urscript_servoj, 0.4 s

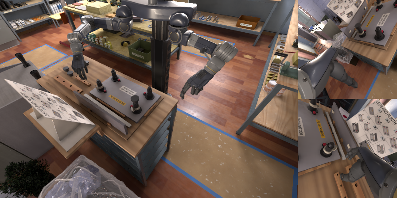R joints 68 91 -87 93 97 -57 -10, 527 -275 992, 0 0 -100, 84 55 0, 59, tips 15 10 124, 24 84 125, 6 84 126, -10 40 66, -21 39 60. L joints 82 82 -59 80 101 -91 -39, 449 440 1068, 0 0 -100, -79 62 0, 96, tips 15 12 123, 23 -106 124, 6 -106 125, -10 -40 66, -22 -39 60. Torso joints 560. Base. Camera 1001 509 1605, -57 -34 -75, -48 88 -4
servoj([1.1828, 1.5833, -1.5109, 1.6174, 1.6942, -0.9883, -0.1749]) # right
rq_move(98) # right
set_thumb([0.015, 0.010, 0.124]) # right
set_index([0.024, 0.084, 0.125]) # right
set_middle([0.006, 0.084, 0.126]) # right
set_ring([-0.010, 0.040, 0.066]) # right
set_little([-0.021, 0.039, 0.060]) # right
servoj([1.4234, 1.4296, -1.0251, 1.3942, 1.7544, -1.5893, -0.6802]) # left
rq_move(0) # left
set_thumb([0.015, 0.012, 0.123]) # left
set_index([0.023, -0.106, 0.124]) # left
set_middle([0.006, -0.106, 0.125]) # left
set_ring([-0.010, -0.040, 0.066]) # left
set_little([-0.022, -0.039, 0.060]) # left
set_torso([0.560])
set_base([0.000, 0.000, 0.0000])

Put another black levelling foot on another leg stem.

servoj([1.2884, 1.4778, -1.4666, 1.3788, 1.8608, -1.1432, -0.7012]) # right
rq_move(99) # right
set_index([0.024, 0.083, 0.125]) # right
servoj([1.4226, 1.4310, -1.0247, 1.3934, 1.7546, -1.5898, -0.6799]) # left
set_little([-0.021, -0.039, 0.059]) # left
